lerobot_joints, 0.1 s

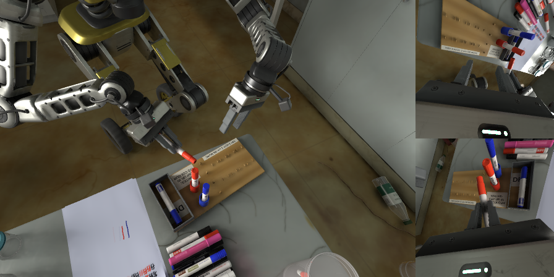R joints 0 37 -30 133 15 -73 -136, 388 -152 140, 61 21 -77, 12 -98 -17, 14. L joints 51 15 -52 85 67 -88 -133, 466 -11 179, -5 -45 -89, -8 -89 45, 52. Torso joints 135. Base. Camera 650 -323 670, -35 41 -85, 71 70 4
{"right_j1.pos": 0.0, "right_j2.pos": 37.2, "right_j3.pos": -30.1, "right_j4.pos": 132.6, "right_j5.pos": 14.6, "right_j6.pos": -73.2, "right_j7.pos": -135.7, "right_grip.pos": 13, "left_j1.pos": 50.6, "left_j2.pos": 15.3, "left_j3.pos": -51.5, "left_j4.pos": 84.8, "left_j5.pos": 66.9, "left_j6.pos": -87.8, "left_j7.pos": -133.0, "left_grip.pos": 47, "t1.pos": 135.0, "forward.pos": 0.0, "left.pos": 0.0, "turn_left.pos": 0.0}

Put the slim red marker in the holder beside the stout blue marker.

{"right_j1.pos": 0.6, "right_j2.pos": 36.3, "right_j3.pos": -29.3, "right_j4.pos": 131.5, "right_j5.pos": 13.9, "right_j6.pos": -81.7, "right_j7.pos": -132.6, "right_grip.pos": 0, "left_j1.pos": 48.5, "left_j2.pos": 18.4, "left_j3.pos": -54.9, "left_j4.pos": 93.0, "left_j5.pos": 58.4, "left_j6.pos": -84.6, "left_j7.pos": -130.4, "left_grip.pos": 49, "t1.pos": 134.6, "forward.pos": 0.1, "left.pos": -0.1, "turn_left.pos": 0.0}
